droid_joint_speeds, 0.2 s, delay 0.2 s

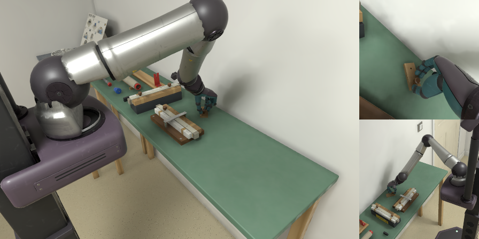R joints 21 74 45 95 51 -37 -80, 611 124 32, 0 0 -100, 100 9 0, 25, tips 15 28 124, 24 68 125, 7 68 125, -10 40 66, -21 39 59. Torso joints 832. Base. Camera -29 -531 594, 50 66 -56, 77 -63 -5

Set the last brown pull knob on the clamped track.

[0.00, 0.00, 0.00, 0.00, 0.00, 0.00, 0.00, 0.77, 0.000, 0.029, 0.000, 0.000, -0.024, 0.000, 0.000, -0.021, 0.000, 0.000, 0.000, 0.000, 0.000, 0.000, 0.000, 0.000, 0.000, 0.000, 0.00]
